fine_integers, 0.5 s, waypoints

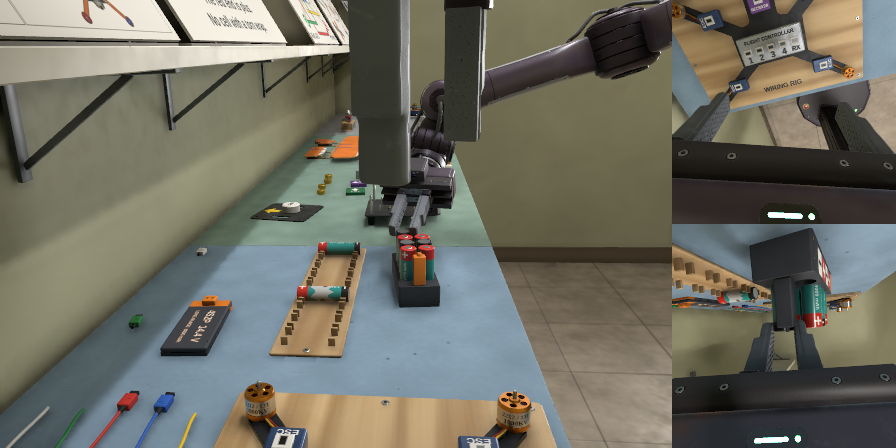R 575 -95 78, -10 90 -42, -99 -11 -1, 20. L 379 389 289, 0 0 -100, 0 -100 0, 110. Base. Camera 286 672 333, 45 -85 -29, -89 -45 -4
57505,-9507,7850,-16195,14445,10289,2004,37852,38854,28901,31399,-11,-38,11000,0,0,0

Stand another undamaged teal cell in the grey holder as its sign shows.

57526,-9512,7849,-16201,14455,10278,3504,37826,38846,28910,31406,-8,-21,11000,1,-2,1
